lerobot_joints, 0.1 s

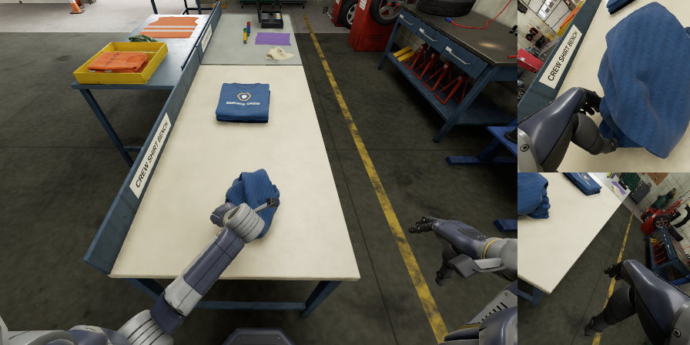R joints 96 15 -39 128 41 -109 -31, 306 -387 195, 0 0 -100, 100 0 0, 96, tips 15 -12 123, 21 106 124, 4 106 125, -13 107 122, -28 104 102. L joints 1 14 -41 93 -26 -93 71, 452 83 45, -1 0 -100, -82 -57 0, 62, tips 15 -8 125, 21 -85 125, 4 -86 125, -12 -86 122, -28 -88 109. Torso joints 640. Base. Head 0 49. Camera 110 -1 699, 66 0 -75, 0 -100 0
{"right_j1.pos": 95.5, "right_j2.pos": 14.5, "right_j3.pos": -39.0, "right_j4.pos": 127.6, "right_j5.pos": 41.4, "right_j6.pos": -108.9, "right_j7.pos": -31.0, "right_grip.pos": 100, "right_thumb_x.pos": 15.0, "right_thumb_y.pos": -12.0, "right_thumb_z.pos": 123.1, "right_index_x.pos": 21.1, "right_index_y.pos": 105.6, "right_index_z.pos": 124.2, "right_middle_x.pos": 4.0, "right_middle_y.pos": 106.3, "right_middle_z.pos": 125.3, "right_ring_x.pos": -12.5, "right_ring_y.pos": 106.7, "right_ring_z.pos": 121.6, "right_little_x.pos": -28.1, "right_little_y.pos": 104.3, "right_little_z.pos": 102.2, "left_j1.pos": 1.0, "left_j2.pos": 14.0, "left_j3.pos": -41.3, "left_j4.pos": 92.7, "left_j5.pos": -26.4, "left_j6.pos": -92.9, "left_j7.pos": 71.5, "left_grip.pos": 64, "left_thumb_x.pos": 15.1, "left_thumb_y.pos": -8.3, "left_thumb_z.pos": 124.6, "left_index_x.pos": 20.9, "left_index_y.pos": -84.8, "left_index_z.pos": 125.4, "left_middle_x.pos": 4.1, "left_middle_y.pos": -85.6, "left_middle_z.pos": 125.4, "left_ring_x.pos": -12.4, "left_ring_y.pos": -86.1, "left_ring_z.pos": 121.6, "left_little_x.pos": -27.5, "left_little_y.pos": -87.5, "left_little_z.pos": 109.2, "t1.pos": 640.4, "forward.pos": 0.0, "left.pos": 0.0, "turn_left.pos": 0.0, "pan.pos": -0.1, "tilt.pos": 48.7}

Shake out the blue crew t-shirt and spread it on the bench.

{"right_j1.pos": 95.5, "right_j2.pos": 14.5, "right_j3.pos": -39.0, "right_j4.pos": 127.6, "right_j5.pos": 41.4, "right_j6.pos": -108.8, "right_j7.pos": -31.0, "right_grip.pos": 100, "right_thumb_x.pos": 14.9, "right_thumb_y.pos": -12.0, "right_thumb_z.pos": 123.1, "right_index_x.pos": 21.1, "right_index_y.pos": 105.6, "right_index_z.pos": 124.3, "right_middle_x.pos": 3.9, "right_middle_y.pos": 106.3, "right_middle_z.pos": 125.3, "right_ring_x.pos": -12.6, "right_ring_y.pos": 106.7, "right_ring_z.pos": 121.6, "right_little_x.pos": -28.2, "right_little_y.pos": 104.3, "right_little_z.pos": 102.2, "left_j1.pos": 1.0, "left_j2.pos": 13.6, "left_j3.pos": -41.4, "left_j4.pos": 91.9, "left_j5.pos": -26.6, "left_j6.pos": -92.0, "left_j7.pos": 72.0, "left_grip.pos": 65, "left_thumb_x.pos": 15.2, "left_thumb_y.pos": -7.8, "left_thumb_z.pos": 124.7, "left_index_x.pos": 20.9, "left_index_y.pos": -85.5, "left_index_z.pos": 124.7, "left_middle_x.pos": 4.1, "left_middle_y.pos": -86.3, "left_middle_z.pos": 125.4, "left_ring_x.pos": -12.4, "left_ring_y.pos": -85.5, "left_ring_z.pos": 121.6, "left_little_x.pos": -27.5, "left_little_y.pos": -87.6, "left_little_z.pos": 109.2, "t1.pos": 640.4, "forward.pos": -0.1, "left.pos": 0.1, "turn_left.pos": 0.0, "pan.pos": -0.1, "tilt.pos": 48.7}
